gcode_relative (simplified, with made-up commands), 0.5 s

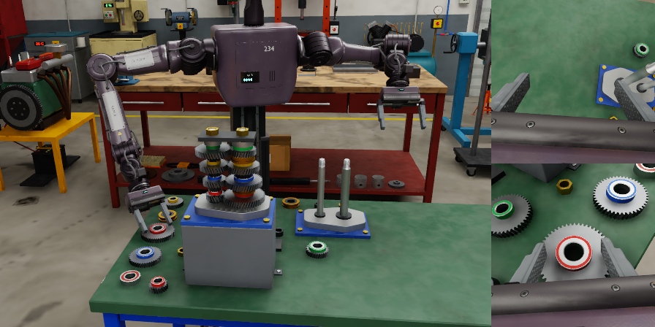R 437 -387 32, 74 32 -59, 39 -92 0, 70. L 472 368 299, 65 -14 -74, -21 -98 0, 110. Base. Camera 1747 -346 719, -92 16 -36, 18 98 -2

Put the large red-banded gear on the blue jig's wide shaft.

T1 G91 G1 X-0.3 Y0.3 Z-1.1 A0.0 B0.0 C0.0 S36.7
